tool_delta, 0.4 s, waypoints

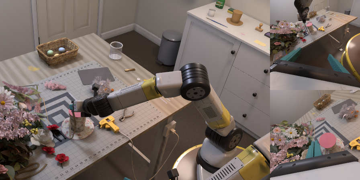R -152 960 1039, -53 63 57, 84 29 47, 1. L 142 894 615, -39 62 68, 90 42 13, 110. Camera 1149, 8 62 78, 99 -13 0

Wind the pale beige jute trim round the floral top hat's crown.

R463562497515487475499 L500500500500500500500
